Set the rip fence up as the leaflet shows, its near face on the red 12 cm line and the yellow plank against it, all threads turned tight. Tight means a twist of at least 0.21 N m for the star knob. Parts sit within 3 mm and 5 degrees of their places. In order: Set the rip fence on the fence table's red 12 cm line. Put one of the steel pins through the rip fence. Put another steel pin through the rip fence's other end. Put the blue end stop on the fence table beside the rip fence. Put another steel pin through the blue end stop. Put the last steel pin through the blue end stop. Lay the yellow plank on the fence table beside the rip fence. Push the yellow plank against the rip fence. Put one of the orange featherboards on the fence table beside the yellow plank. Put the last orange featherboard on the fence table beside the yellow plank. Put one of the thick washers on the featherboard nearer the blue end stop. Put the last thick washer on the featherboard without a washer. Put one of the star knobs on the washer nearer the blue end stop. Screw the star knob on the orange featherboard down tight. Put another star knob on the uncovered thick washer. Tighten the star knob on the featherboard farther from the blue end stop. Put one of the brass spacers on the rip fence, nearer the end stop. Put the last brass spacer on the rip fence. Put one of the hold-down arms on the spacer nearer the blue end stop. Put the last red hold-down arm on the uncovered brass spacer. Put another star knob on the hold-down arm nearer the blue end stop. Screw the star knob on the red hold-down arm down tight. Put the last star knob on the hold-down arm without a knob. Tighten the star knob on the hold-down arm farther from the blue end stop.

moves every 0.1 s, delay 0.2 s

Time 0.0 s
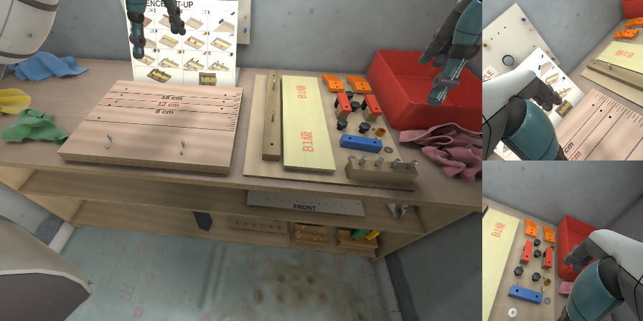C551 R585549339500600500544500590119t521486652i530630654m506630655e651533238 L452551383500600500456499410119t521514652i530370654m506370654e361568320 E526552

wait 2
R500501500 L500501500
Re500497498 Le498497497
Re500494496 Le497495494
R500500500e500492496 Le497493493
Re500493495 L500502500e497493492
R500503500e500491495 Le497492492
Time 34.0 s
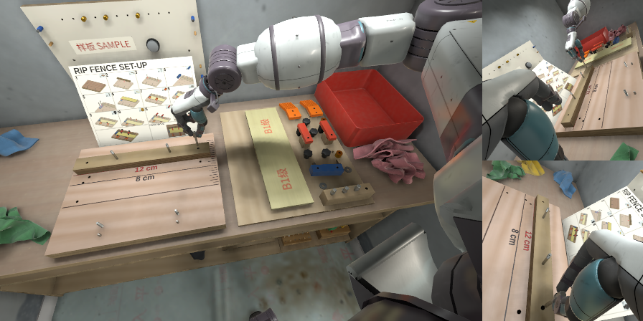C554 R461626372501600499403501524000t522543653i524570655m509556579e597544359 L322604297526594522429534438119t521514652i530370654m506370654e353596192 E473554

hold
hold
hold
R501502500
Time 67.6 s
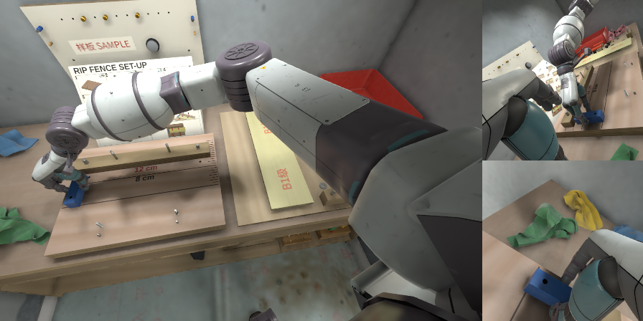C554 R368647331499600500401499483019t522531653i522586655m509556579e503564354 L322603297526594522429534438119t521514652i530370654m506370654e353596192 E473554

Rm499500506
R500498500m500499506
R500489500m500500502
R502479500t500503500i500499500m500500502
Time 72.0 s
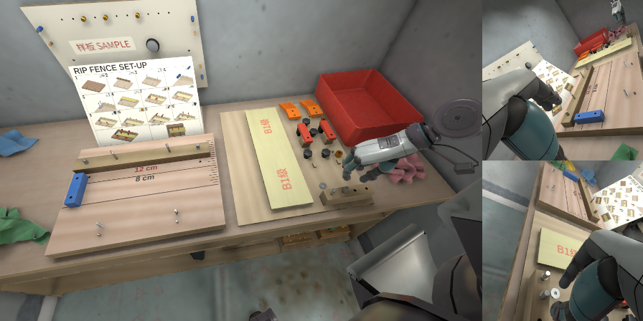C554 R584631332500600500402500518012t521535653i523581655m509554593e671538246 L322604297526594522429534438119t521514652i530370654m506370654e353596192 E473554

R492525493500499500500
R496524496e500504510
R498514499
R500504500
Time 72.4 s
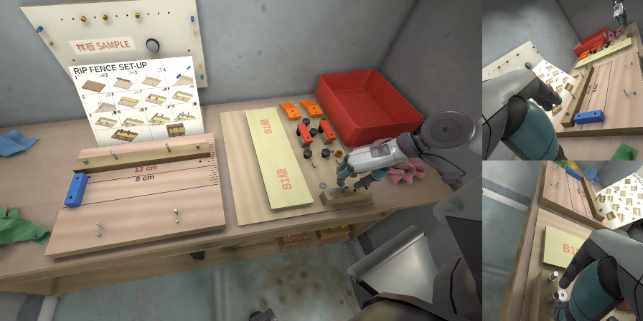C554 R581638330500600500402500517012t521535653i523581655m509554593e671537249 L322604297526594522429534438119t521514652i530370654m506370654e353596192 E473554

hold
Rt500502500i500498500
Rt500505500i501495500
Rt500505500i501494500
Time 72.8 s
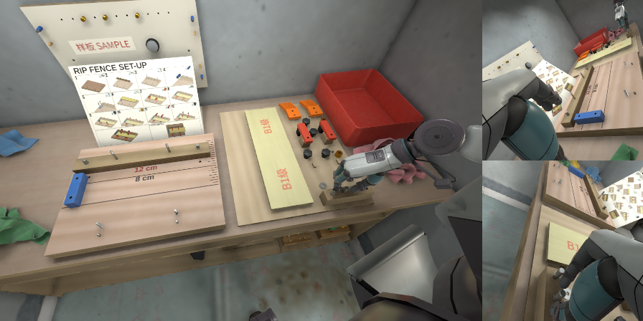C554 R581642329500600500401500517012t521535653i523581655m509554593e671539251 L322603297526594522429534438119t521514652i530370654m506370654e352596192 E473554

Rt500505500i501494500
Rt500504500i500495500
Rt500504500i500495500
Rt500504500i501494500
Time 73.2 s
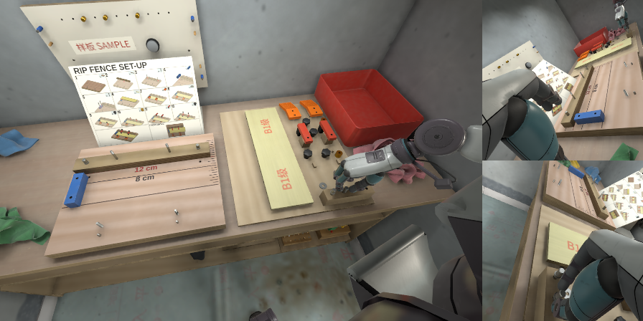C554 R581642329500600500401500517004t521540653i524575655m509554593e671539251 L322603297526594522429534438119t521514652i530370654m506370654e353596192 E473554

Rt500501499i500498499
Rt501505498i501495498m500500498
Rt501509497i501492497m500499496
hold
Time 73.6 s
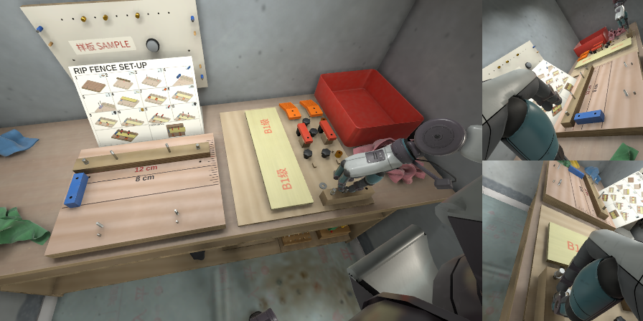C554 R581642329500600500401500517000t521542654i524571656m509554593e671539251 L322603297526594522429534438119t521514652i530370654m506370654e353596192 E473554

Rm500500496
Rm500500496
Rm500500496
Ri501492497m500500496
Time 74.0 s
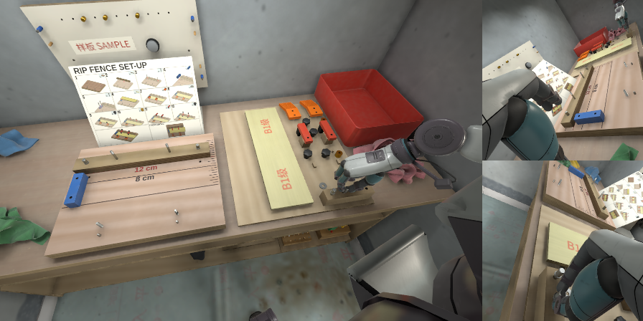C554 R581642329500600500401500517000t521544653i524571655m509553589e671539251 L322603297526594522429534438119t521514652i530370654m506370654e352596192 E473554

R500499500
R500490500m500500496
R500480500
R500475499m500501497
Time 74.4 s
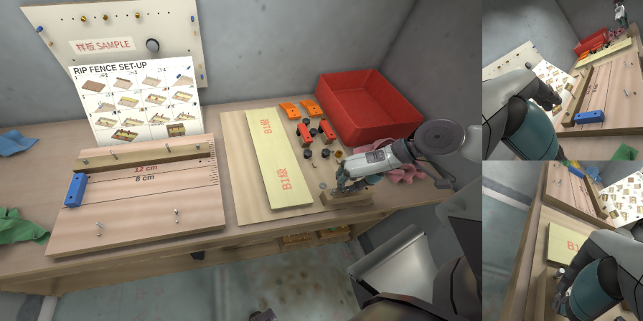C554 R581642329500600500401500517000t521543653i524571655m509554584e671539251 L322603297526594522429534438119t521514652i530370654m506370654e353596192 E473554

R498475500e500499490
R491479504e500501501
R481484510m500501499e500501517
R464487517e499501539
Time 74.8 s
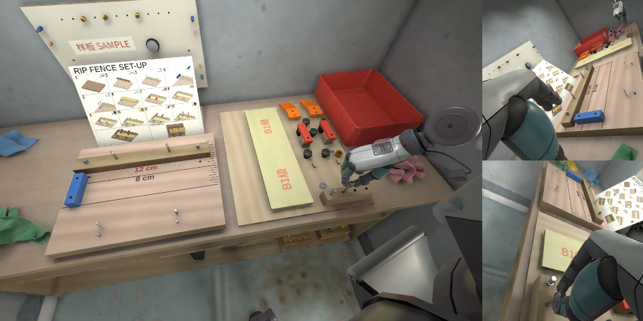C554 R581633329500600500401500517000t521543653i524571655m509554580e671537246 L322603297526594522429534438119t521514652i530370654m506370654e353596192 E473554

R450490523500501500500e496502556
R441491524e491503567
R438493522500501500500e486505571
R436492520e481506572
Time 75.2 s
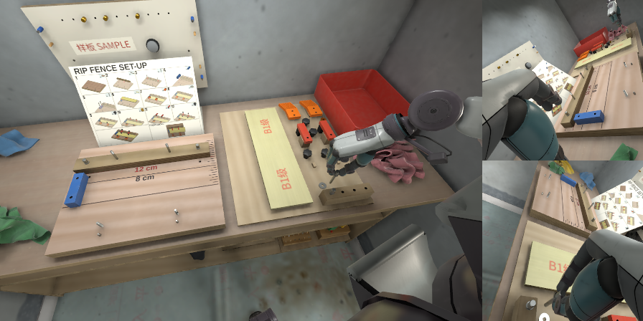C553 R566626336500600500402500518000t521544653i524571655m509556579e670538262 L321603297526594522429534438119t521514652i530370654m506370654e352596192 E473554

R436494518
R435495517501501501500
R435495516
R434496514
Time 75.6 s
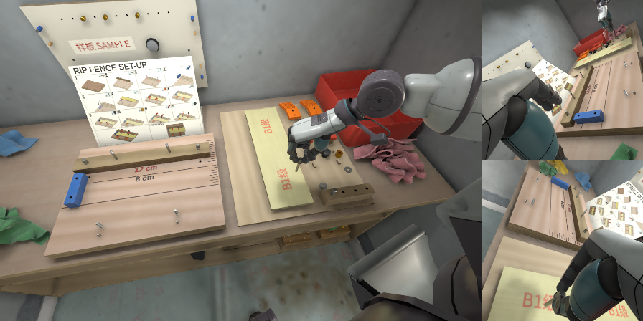C554 R540623344501600499402501518000t521544653i524571655m509556579e663540293 L322603297526594522429534438119t521514652i530370654m506370654e352596192 E473554

R434497512500501501500e454502565
R434497511
R434496510501501501500
R434498508
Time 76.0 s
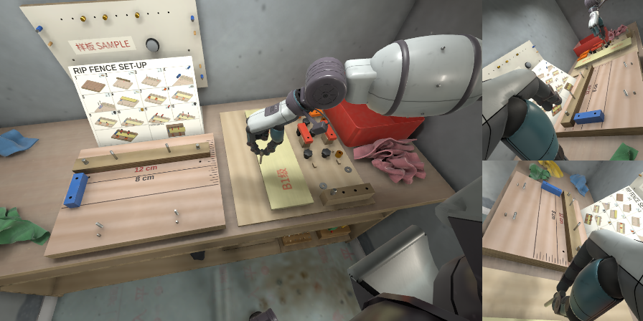C554 R512621350501600498402501520000t521544653i524571655m509556579e645541322 L322603297526594522429534438119t521514652i530370654m506370654e352596192 E473554

R433498507501501500500e440502548
R433498505e438502543
R433498504501501501500e437503537
R434500502e436505532
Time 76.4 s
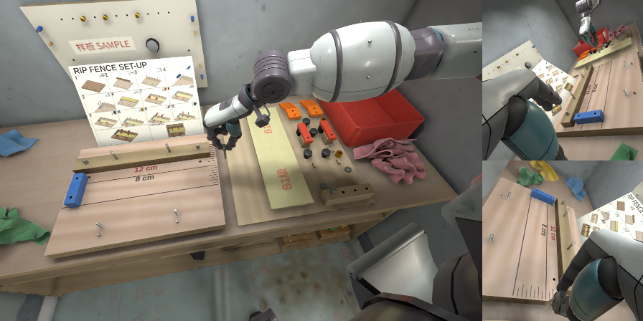C554 R487620353500600498402501521000t521544653i524571655m509556579e621542346 L322603297526594522429534438119t521514652i530370654m506370654e352596192 E473554

R434500501501501501500e435505528
R433500500e434505523
R433500498e433505519
R433499496501501501500e433504514
